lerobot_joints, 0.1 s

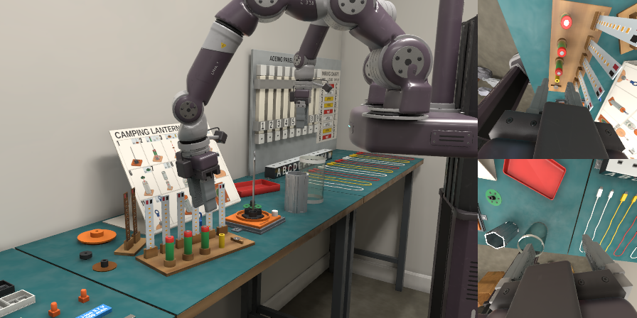R joints 43 21 21 107 0 31 -43, 323 -433 254, 0 0 -100, 0 -100 0, 94. L joints 12 45 29 78 14 38 32, 459 242 129, -11 -17 -98, 83 -56 0, 34. Torso joints 803. Base. Camera 144 1152 407, 25 -95 -18, -97 -25 2
{"right_j1.pos": 43.0, "right_j2.pos": 20.6, "right_j3.pos": 20.6, "right_j4.pos": 107.5, "right_j5.pos": 0.1, "right_j6.pos": 31.4, "right_j7.pos": -43.1, "right_grip.pos": 100, "left_j1.pos": 12.4, "left_j2.pos": 44.6, "left_j3.pos": 29.1, "left_j4.pos": 78.1, "left_j5.pos": 13.9, "left_j6.pos": 37.6, "left_j7.pos": 31.6, "left_grip.pos": 37, "t1.pos": 803.3, "forward.pos": 0.0, "left.pos": 0.0, "turn_left.pos": 0.0}

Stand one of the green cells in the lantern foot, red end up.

{"right_j1.pos": 42.9, "right_j2.pos": 20.7, "right_j3.pos": 20.6, "right_j4.pos": 107.4, "right_j5.pos": 0.0, "right_j6.pos": 31.4, "right_j7.pos": -43.0, "right_grip.pos": 100, "left_j1.pos": 12.3, "left_j2.pos": 45.2, "left_j3.pos": 29.2, "left_j4.pos": 77.7, "left_j5.pos": 13.9, "left_j6.pos": 37.1, "left_j7.pos": 31.6, "left_grip.pos": 37, "t1.pos": 803.2, "forward.pos": 0.0, "left.pos": -0.1, "turn_left.pos": 0.0}
